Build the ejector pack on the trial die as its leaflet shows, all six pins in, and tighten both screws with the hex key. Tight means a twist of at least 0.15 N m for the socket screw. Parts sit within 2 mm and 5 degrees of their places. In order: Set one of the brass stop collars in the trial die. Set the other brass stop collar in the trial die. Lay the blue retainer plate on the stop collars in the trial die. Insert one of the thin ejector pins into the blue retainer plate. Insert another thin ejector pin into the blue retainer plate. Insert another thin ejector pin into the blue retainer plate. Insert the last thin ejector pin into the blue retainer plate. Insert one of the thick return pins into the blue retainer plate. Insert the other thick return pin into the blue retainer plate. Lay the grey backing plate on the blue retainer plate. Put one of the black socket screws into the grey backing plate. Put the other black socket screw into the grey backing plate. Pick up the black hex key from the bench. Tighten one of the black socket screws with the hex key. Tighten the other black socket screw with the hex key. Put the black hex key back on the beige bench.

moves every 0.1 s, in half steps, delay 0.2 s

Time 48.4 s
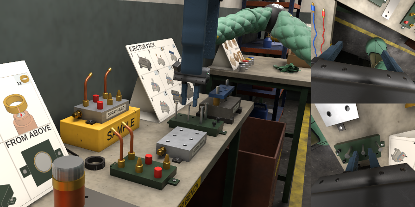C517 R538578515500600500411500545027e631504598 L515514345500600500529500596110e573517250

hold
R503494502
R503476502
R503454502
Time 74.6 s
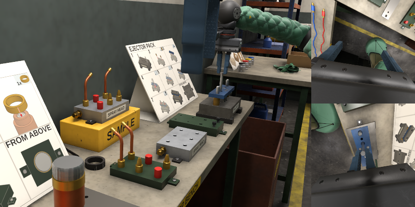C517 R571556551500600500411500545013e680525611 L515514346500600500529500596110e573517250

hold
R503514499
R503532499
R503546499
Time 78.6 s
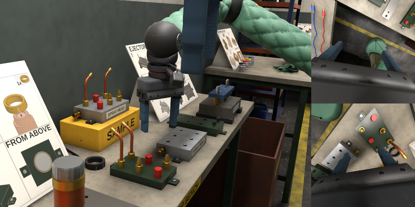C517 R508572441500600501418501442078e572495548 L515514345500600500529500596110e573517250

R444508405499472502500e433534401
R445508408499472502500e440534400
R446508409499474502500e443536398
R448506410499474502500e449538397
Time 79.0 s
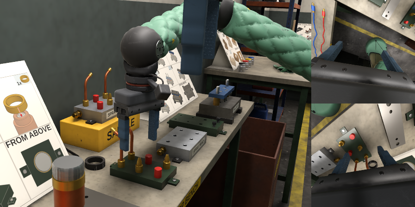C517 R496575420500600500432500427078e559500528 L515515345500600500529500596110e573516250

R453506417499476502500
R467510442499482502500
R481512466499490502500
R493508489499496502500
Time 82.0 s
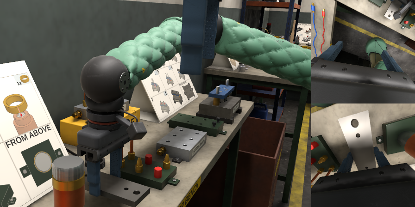C517 R482583396500600500451500413058e547510505 L515515345500600500529500596110e573516250

R547430575500520500500e534466561
R553456588500524500500e539474576
R558472596500526500500e543480582
R560486600500526500500e545486586
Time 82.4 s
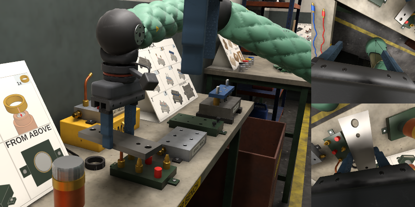C517 R488565407500600500442500419058e555499516 L515515345500600500529500596110e573516250

R560490597500526500500e546490584
R560494600500528500500e550492585
R560494600500528500500e553494579
R561494602500528500500e560498581
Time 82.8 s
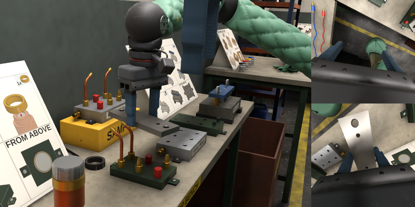C517 R500562428500600500427500431058e566493536 L515514345500600500529500596110e573516250

R561492598500526500500e560500576
R562492601501526498500e566500577
R560492597501526498500e566502573
R560494597500528500500e572506572
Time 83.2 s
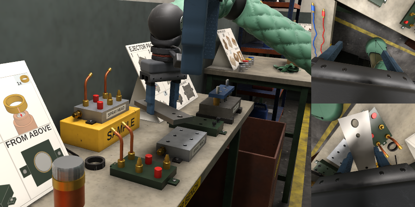C517 R512562449499600500415499447058e580491555 L515515345500600500529500596110e573517250

R561494598500528500500e576510572
R562492601500526500500e582512570
R560492600500526500500e582514566
R560494600500526500500e583522564
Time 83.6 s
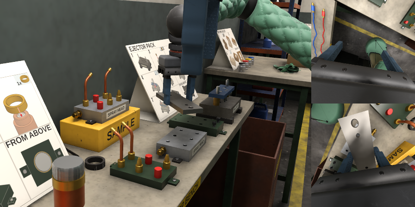C517 R524562470500600500406500465058e597492572 L515515345500600500529500596110e573517250

R560494597500526500500e587524562
R560494597500528500500e590526557
R560492600500528500500e595530555
R560494600501526498500e595536552
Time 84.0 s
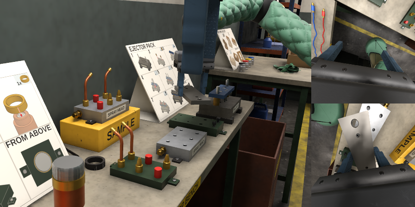C517 R536562490499600500401499483058e617495587 L515514346500600500529500596110e573517250

R562494601501526498500e597540549
R563494599500528500500e599544545
R562492601500528500500e601550542
R560494597500526500500e596554534
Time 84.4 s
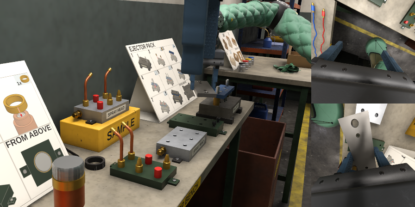C517 R548562511500600500400500503058e639502599 L515514345500600500529500596110e573517250

R559494599500526500500e594558529
R560494600500528500500e596562526
R561494598500526500500e590562520
R560494597501526498500e585566517
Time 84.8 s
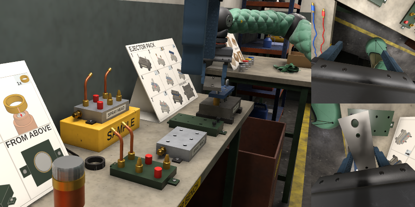C517 R560562532499600500403499523058e661514608 L515514346500600500529500596110e573517250

R554494587501524498500e575558511
R539500564500518500500
R523502536500510500500
R511500518501506498500
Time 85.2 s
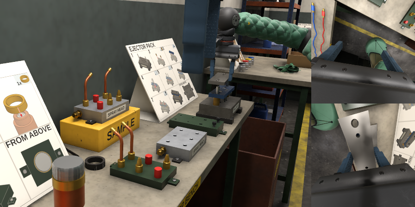C517 R572562552500600500409500541058e681529612 L515514346500600500529500596110e573517250

hold
hold
hold
hold
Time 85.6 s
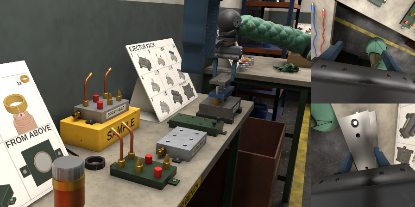C517 R575564558500600500411500546058e686533612 L515514346500600500529500596110e573517250

hold
R503502499499500502500
R504512498
R504520498497498501500
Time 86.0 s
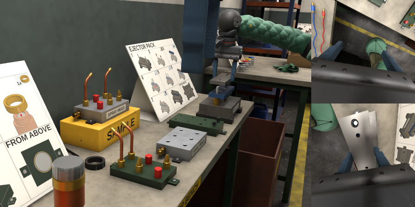C517 R575564558500600500411500546058e686533612 L515514346500600500529500596110e573517250

R501524498
R501524498
R501524498502500501514
hold
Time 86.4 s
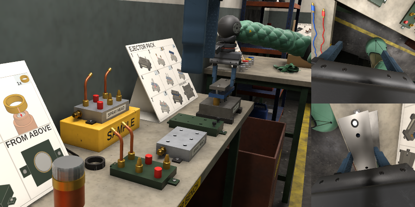C517 R575570558500600499411500545058e687536612 L515514346500600500529500596110e573517250

R503498499
hold
R503494499
R501476498
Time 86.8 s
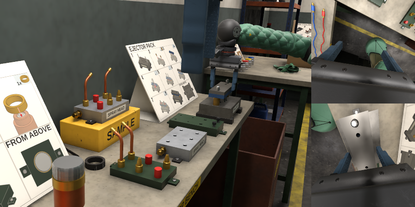C517 R575572558499600499411500545072e687537613 L515514346500600500529500596110e573517250

R500456496
R496444479500498500500e476462498
R490446457500492500460e464446495
R483464430500488500460
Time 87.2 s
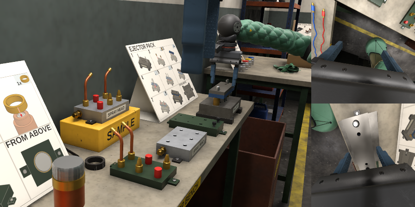C517 R575567557499600499411500545072e686536613 L515514346500600500529500596110e573517250

R476484410500484500460
R474500402500482500471e422436487
R473508399500482500500e415434483
R477522404500484500500e416442481
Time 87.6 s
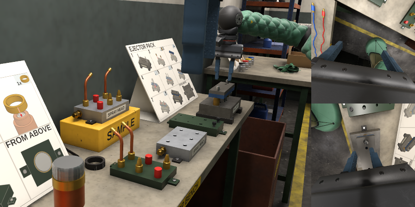C517 R570561541499600500407500536032e677525611 L515514346500600500529500596110e573517250

R478540414500486500500
R484562428500488500500
R487580446500490500500
R494586471497494501500e454510496
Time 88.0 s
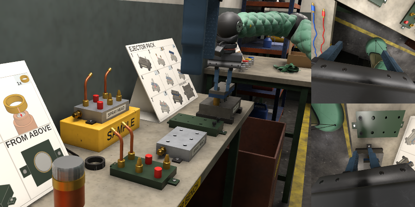C517 R565568522500600501403500525028e660513607 L515515345500600500529500596110e573517250

R499584486497496501500
R502566497
R503544499
R502522501
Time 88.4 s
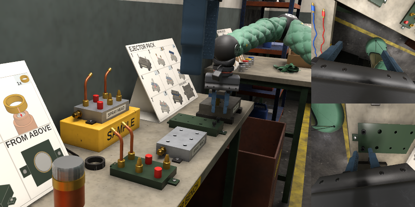C517 R564585515501600500402501521028e650514606 L515514346500600500529500596110e573517250

hold
hold
hold
hold
hold
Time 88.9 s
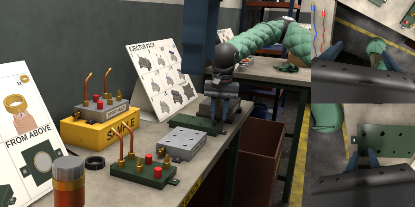C517 R564590515500600500402500521028e649516607 L515514345500600500529500596110e573517250

hold
R503498502
hold
hold
hold
R502496501500500500472
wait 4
